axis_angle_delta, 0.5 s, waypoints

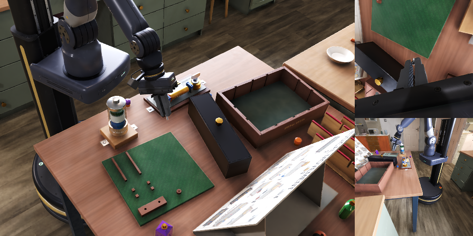R 495 -121 959, 41 -12 -90, -91 -16 -39, 7. Base. Camera 885 -810 1745, -31 62 -72, 87 50 5

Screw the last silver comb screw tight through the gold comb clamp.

position: -3.9 7.3 -0.4; rotation: -0.25 0.36 0.90 33.7; gripper: 0.0
base: 0.0 0.0 0.0
